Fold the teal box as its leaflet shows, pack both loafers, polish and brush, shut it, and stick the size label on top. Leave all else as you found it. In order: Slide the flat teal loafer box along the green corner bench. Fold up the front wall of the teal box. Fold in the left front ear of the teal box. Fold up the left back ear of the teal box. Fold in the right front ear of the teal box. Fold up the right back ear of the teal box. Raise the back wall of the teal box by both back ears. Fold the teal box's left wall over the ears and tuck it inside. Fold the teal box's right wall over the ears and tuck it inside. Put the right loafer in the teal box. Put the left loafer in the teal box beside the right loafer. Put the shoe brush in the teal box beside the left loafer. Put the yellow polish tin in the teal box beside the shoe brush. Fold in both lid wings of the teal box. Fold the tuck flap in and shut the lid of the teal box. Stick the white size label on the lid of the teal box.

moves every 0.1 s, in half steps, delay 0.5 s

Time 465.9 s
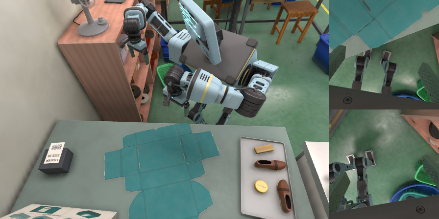C552 R444677481500600499425500566110e454640555 L494689393500600500425500566110e566650368

hold
R500496500 L500496500
R500488500e504488501 L500488500e495506497
R502478501e505474503 L502478501e491506494
R502470501e507464504 L502470501e493498496
R502462501e508458502 L500462500e491488502
R500454500500500500500e510452501 L500454500e491482504
R500448500e510450501 L500448500e492476506
R499454502e508454500 L500454500e495474505
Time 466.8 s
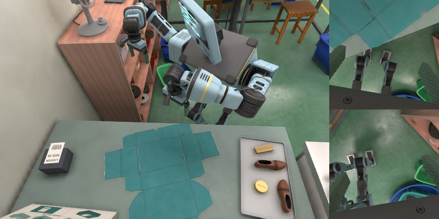C552 R444675481500600499425500566110e455639555 L494687393500600500425500566110e565651368

R499460502e506456502 L500460500498500501500e497474505
R498462499e506456502 L500460500e497472503
R501458498e506456502 L500458500500500500500e497468505
R500458500e506456502 L500458500e496468507
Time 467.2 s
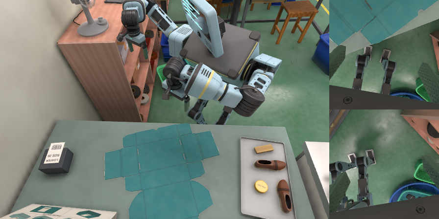C552 R444667481500600499425500566110e457630555 L494679393500600500425500566110e563648368

R500456500499500502500e508456502 L500456500e496468507
R500458500e506458502 L500458500e498468506
R500462500e506458502 L500462500e498470506
R500462500e506458502 L500464500e498470506
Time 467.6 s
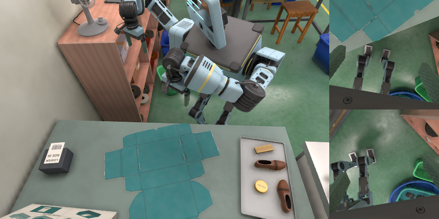C552 R444656481500600499425500566110e458620555 L494667393500600499425500566110e562642369

R500462500e504458501 L500462500e498470506
R500460500e506456502 L500458500e500466506
R500458500e508454502 L500456500e500464508
R502458501e506454502 L502458501e500466508
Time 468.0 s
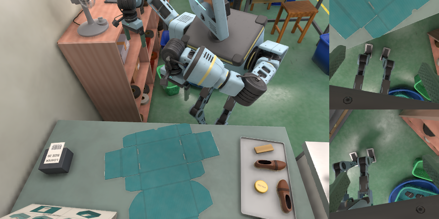C552 R444646481499600499425500566110e460610555 L494658393500600500425500566110e562635371

R502458501e505454503 L500460500e500466508
R500458500498500499500e507452504 L500458500e501464511
R500460500e508450502 L500460500e501464511
R500460500e508448502 L500460500e503462511
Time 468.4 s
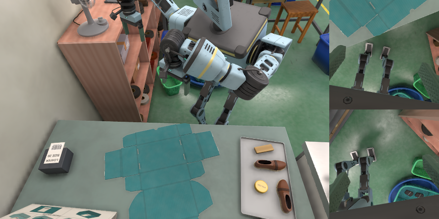C552 R444638481499600499425500566110e461600555 L494649393500600500425500566110e562628372

R500460500e508448500 L500462500e505460514
R500466500e506450500 L500466500e504462516
R498476499502500501500e505452497 L498476499e506468516
R497486497502500499500e503462497 L499488498e505478514
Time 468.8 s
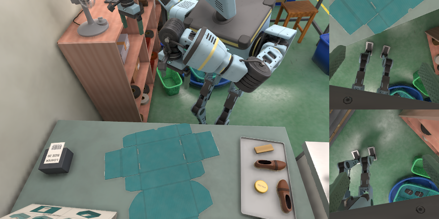C552 R445628481499600498425501566110e462590556 L495640393500600500425500566110e561620374

R497498497 L499500498501500498500
L499506498
hold
L500492500499500502500
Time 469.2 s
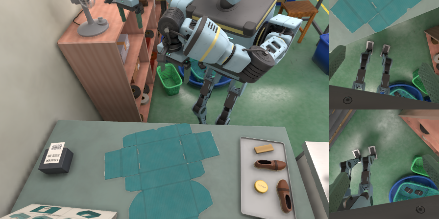C552 R445621481499600498425501566110e464579556 L495633393500600500425500566110e562612378

R502496501
hold
B500499504
B500498515
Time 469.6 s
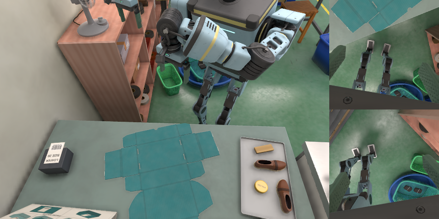C552 R444620481500600500425500566110e464574555 L494633393501600500425501566110e563610379

B500496529
B500494541
B500493552
B500491561
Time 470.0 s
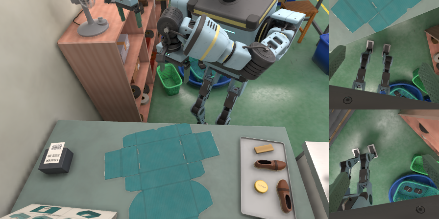C552 R444620480500600499425500566110e464574555 L494632393500600500425500566110e563610379

R500498500 B501490569
B501490573
B501490575
B500489574
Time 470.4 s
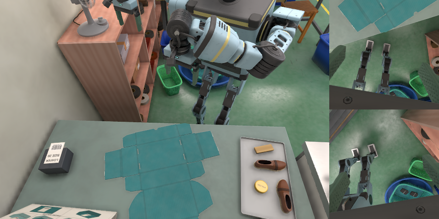C552 R444620469500600499419500558110e458574547 L503632387500600500419500558110e570610380

B500490571
B501491564
L499498502 B501492556
B500493546
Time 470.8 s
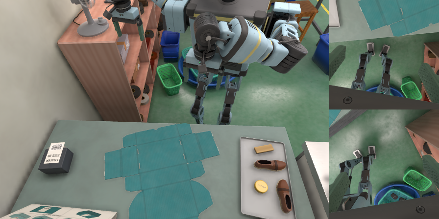C552 R447620449500600499409500542110e446574525 L520632378500600500409500542110e589610384

B500495535
B500497522
B500499509
hold
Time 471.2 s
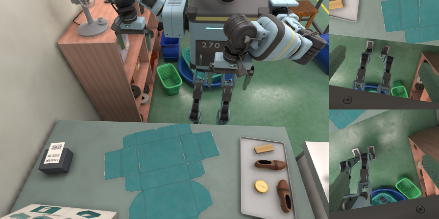C552 R456619423500600499402500520110e437574500 L543632372500600500402500520110e608610393

hold
hold
hold
hold
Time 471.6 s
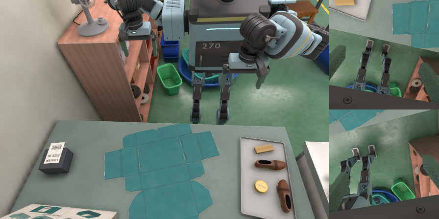C552 R462620414500600499401500511110e435574486 L553632371500600500401500511110e617609399

R496500501498502499500 L500500500
R487500501497504497500
R477500500497508495500
R467500500496510493500
R461502500492514492500e481522526
R452504502490516489500e477528531
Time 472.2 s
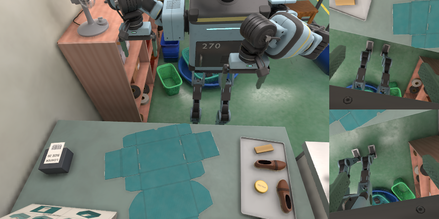C552 R462620414500600499401500511110e435574486 L553632371500600500401500511110e617609399

R446508502489518487500e474536530
R442514501489520485500
R440522501489520485500
R438530500490522483500e466562526
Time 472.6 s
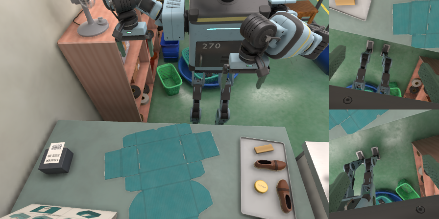C552 R458620414503600497401503515110e432577489 L553632371500600500401500511110e617609399

R440538499491522479500e469566523
R444548494491520479500
R452558487491518477500
R462566480494516476500
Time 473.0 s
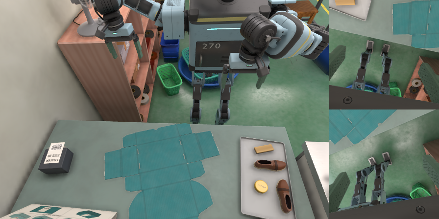C552 R445622415513598487405516529110e426585496 L553632371500600500401500511110e617610399

R475574471496514476500e478588488
R490578460496512476500e482594475
R509580451498508477500e487592462
R526582441499502479500e495588447
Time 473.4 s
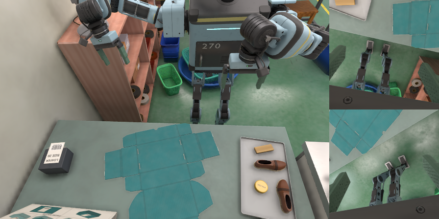C552 R432630414524594477415532541110e419601501 L553632371500600500401500511110e617610399

R540580432501498482500e502580436
R557568424500496485500e509568424
R572570422503490490500e516560413
R583560420503486497500e524548409
